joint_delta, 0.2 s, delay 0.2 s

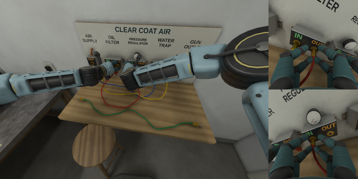R joints 119 -1 -125 90 -138 61 51, 631 55 143, 93 7 -35, -9 -91 -40, 23, tips 19 -20 131, 19 19 131, -19 8 131, -19 -10 131. L joints 101 54 -107 113 -158 45 19, 638 162 143, 91 -20 -36, -4 -91 41, 23, tips 19 20 131, 19 -19 131, -19 -8 131, -19 10 130. Torso joints 637. Base. Head 4 45. Camera 133 7 460, 71 5 -71, 7 -100 0

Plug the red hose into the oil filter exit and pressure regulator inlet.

R493499498485501489493501t500500500i500500500m500451449r500549450 L487464504437502476496501t500500500i500500500m500548450r500453453 B500500500
